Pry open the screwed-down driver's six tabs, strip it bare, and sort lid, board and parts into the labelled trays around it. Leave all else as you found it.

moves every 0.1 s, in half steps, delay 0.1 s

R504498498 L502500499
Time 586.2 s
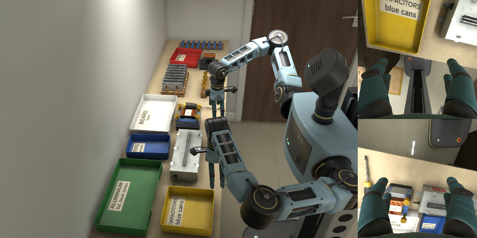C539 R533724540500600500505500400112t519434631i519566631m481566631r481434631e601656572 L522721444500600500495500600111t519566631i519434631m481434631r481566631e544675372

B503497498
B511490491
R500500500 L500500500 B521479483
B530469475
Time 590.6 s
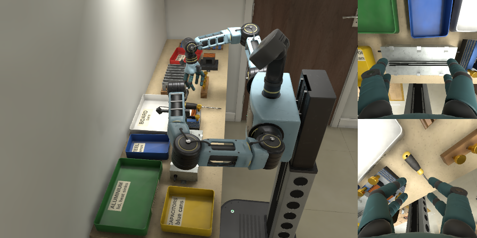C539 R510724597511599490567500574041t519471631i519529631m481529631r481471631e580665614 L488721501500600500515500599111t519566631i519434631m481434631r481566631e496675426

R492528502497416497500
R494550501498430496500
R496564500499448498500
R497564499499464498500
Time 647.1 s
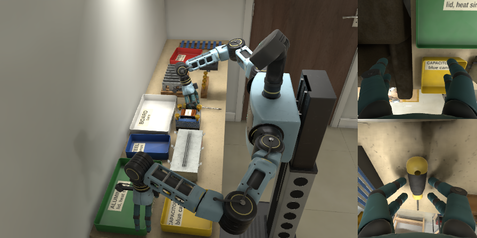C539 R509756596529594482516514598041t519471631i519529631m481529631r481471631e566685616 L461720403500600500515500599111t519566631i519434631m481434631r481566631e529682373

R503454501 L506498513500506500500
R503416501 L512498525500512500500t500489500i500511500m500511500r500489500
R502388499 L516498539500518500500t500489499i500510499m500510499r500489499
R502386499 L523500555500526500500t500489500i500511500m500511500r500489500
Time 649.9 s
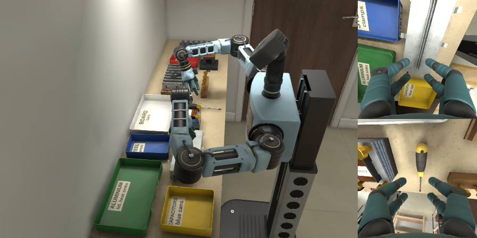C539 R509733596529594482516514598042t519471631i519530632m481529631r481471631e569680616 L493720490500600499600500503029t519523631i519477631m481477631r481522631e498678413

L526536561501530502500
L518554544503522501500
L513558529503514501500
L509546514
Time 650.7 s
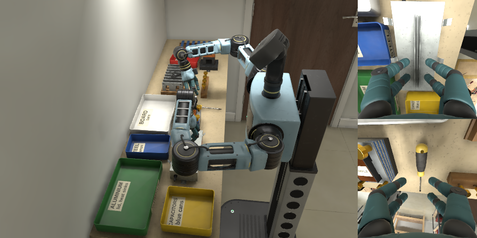C539 R509733596529594482516514598042t519471631i519530632m481529631r481471631e569680616 L497730501500600500599500485029t519523631i519477631m481477631r481522631e496682425

hold
L502502499
L501520497500502500500
L501540497
L501560497
L501568497
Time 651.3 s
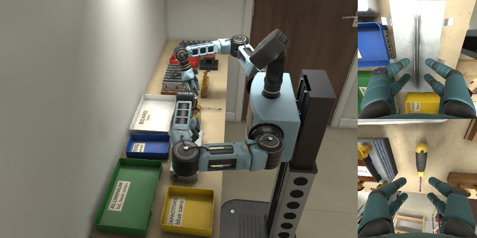C539 R509733596529594481516514598042t519471631i519530632m481529631r481471631e569680616 L497733502500600500599500485029t519523631i519477631m481477631r481522631e496683425

L503560497
L503544497502500499500
L503526497
hold
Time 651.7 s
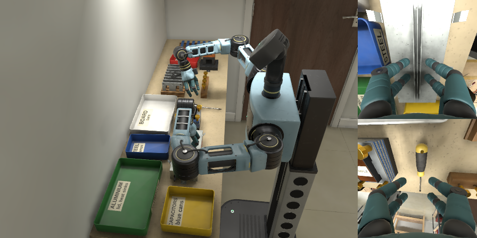C539 R509733596529594482516514598042t519471631i519530632m481529631r481471631e569680616 L497742501500600500599500484029t519523631i519477631m481477631r481523631e496687425

hold
hold
Lt500496500i500505500m500505500r500495500
hold
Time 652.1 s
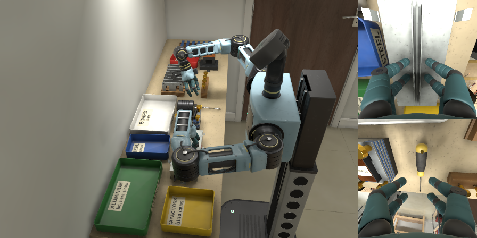C539 R509733596529594481516514598042t519471631i519530632m481529631r481471631e569680616 L497744501500600500599500484029t519523631i519477631m481477631r481522631e496688425

Lt500496500i500505500
Lt500496500i500505500m500506500r500495500
Lt500496500i500505500r500495500
Lt500496500i500505500m500506500r500495500
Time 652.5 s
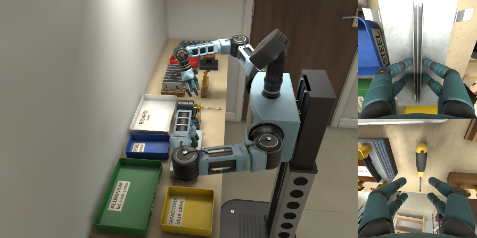C539 R509733596529594482516514598042t519471631i519530632m481529631r481471631e569680616 L496744502500600500599500484018t519517631i519483631m481479632r481517631e496688425

Lt500496500i500505500m500507499r500495500
Lt500501500i500501500r500500499
Lt500501500m500507499r500500499
Li500500499m500506500
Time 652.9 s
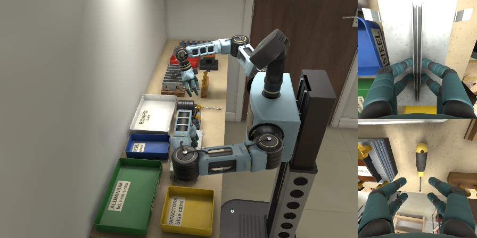C539 R509733596529594482516514598042t519471631i519530632m481529631r481471631e569680616 L497744501500600500599500484014t519516631i519485632m481484631r481515631e496688425

Lt500492497i500513495m500512496r500488496
Lt500475487i500537477m500535478r500464478
Lt500463474i500549453m500548453r500450454
Lt500461469i500551443m500550444r500449444
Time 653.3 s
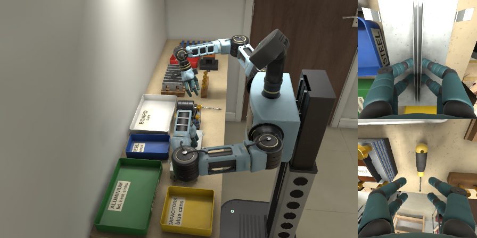C539 R509733596529594481516514598042t519471631i519530632m481529631r481471631e569680616 L496744501500600500599500485009t519513630i519488630m481488630r481513630e496688425

L503498497t500462470r500450445
L503480497m500549445
L503460497t500463471
L500434496
L496424491
L480438476
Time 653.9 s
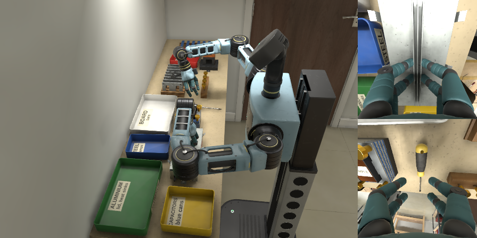C539 R509733596529594482516514598042t519471631i519530632m481529631r481471631e569680616 L497739501500600500599500484008t519512629i519488630m481488630r481513630e496686424

L461458458
L439480434
L417490411
L399496390
